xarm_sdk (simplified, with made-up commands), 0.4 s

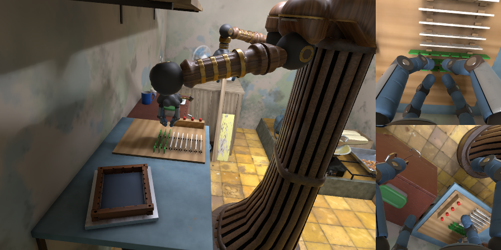R 372 -413 297, 0 0 -100, 0 100 0, 157, tips 0 -89 179, 89 0 179, 0 88 179, -88 0 179. L 578 30 119, 0 0 -100, -85 53 0, 26, tips 0 23 179, 23 0 179, 0 -23 178, -23 0 178. Base. Camera 262 1150 665, 17 -89 -43, -97 -22 8
right.set_servo_cartesian([372.1, -413.1, 297.0, 180.0, -0.2, 180.0])
right.set_gripper_position(685)
right.move_thumb(0.0, -88.9, 179.2)
right.move_index(88.7, 0.0, 178.7)
right.move_middle(0.0, 88.1, 178.8)
right.move_ring(-88.1, 0.0, 178.8)
left.set_servo_cartesian([577.5, 29.9, 119.2, 179.9, 0.3, -121.7])
left.set_gripper_position(114)
left.move_thumb(0.0, 22.9, 178.9)
left.move_index(23.5, 0.2, 178.9)
left.move_middle(-0.3, -22.9, 178.3)
left.move_ring(-22.5, 0.2, 178.4)
base.move(0.0, 0.0, 0.0)

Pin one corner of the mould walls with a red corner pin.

right.set_servo_cartesian([372.1, -413.1, 297.1, 179.9, -0.1, 180.0])
right.move_thumb(0.0, -89.3, 179.6)
right.move_index(89.1, 0.0, 178.7)
right.move_middle(0.0, 88.4, 178.7)
right.move_ring(-88.4, 0.0, 178.7)
left.set_servo_cartesian([581.7, -92.4, 118.6, 180.1, 0.1, -124.5])
left.set_gripper_position(115)
left.move_thumb(0.0, 23.0, 178.9)
left.move_index(23.6, 0.2, 178.4)
left.move_middle(-0.3, -23.3, 178.5)
left.move_ring(-22.9, 0.2, 178.6)
base.move(0.0, -0.1, 0.0)
